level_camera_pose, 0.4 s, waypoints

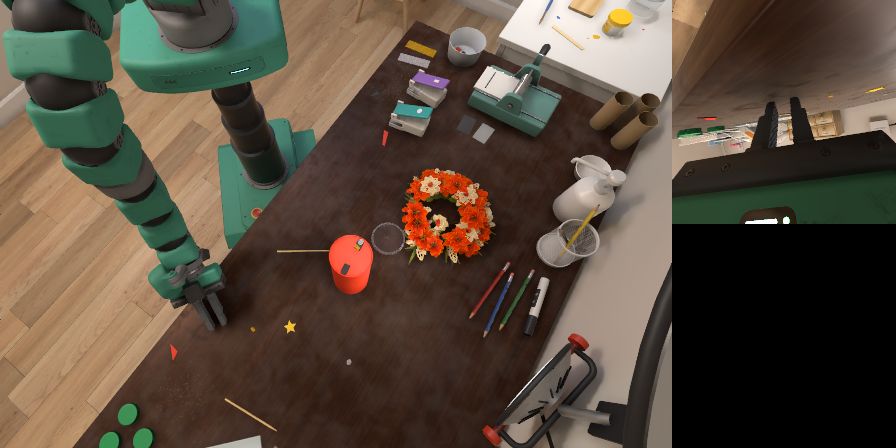R -296 817 83, 32 61 -72, 92 -1 40, 17. Camera 832, -4 93 35, 100 4 0
R426704271532561428592499540017

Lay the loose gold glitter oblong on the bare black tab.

R429700270535561429590499545017
